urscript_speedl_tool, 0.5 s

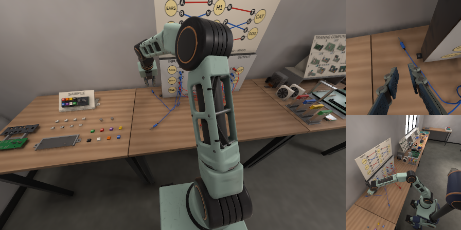R -150 426 680, -9 88 46, 97 -3 25, 26. Base. Head -7 47. Camera 592, 0 73 68, 100 0 0

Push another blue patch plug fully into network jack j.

speedl(in_tool([0.076, 0.009, 0.214, 0.01, -0.05, -0.05]), a=5)
rq_move(207)
set_base([0.000, 0.000, 0.000])
set_head([0.00, 0.00])
